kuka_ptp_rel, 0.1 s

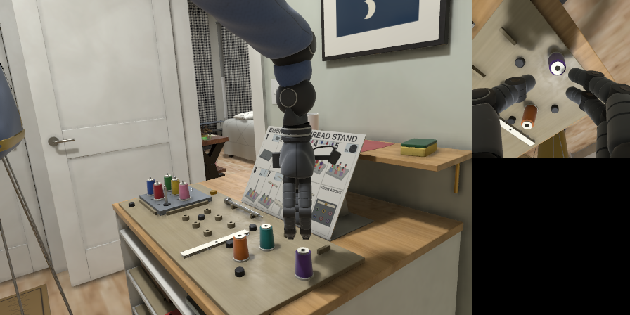R joints 101 61 -123 95 -67 4 -111, 720 -555 129, -2 1 -100, -60 -80 0, 46, tips 0 -35 177, 15 33 178, -15 34 178. Torso joints 822. Camera 343 -1099 422, 40 89 -21, 90 -42 -8

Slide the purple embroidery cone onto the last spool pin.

PTP_REL {A1 -0.49, A2 -0.04, A3 -0.03, A4 -0.40, A5 0.43, A6 -0.10, A7 -0.30}
GRIP(45.8)
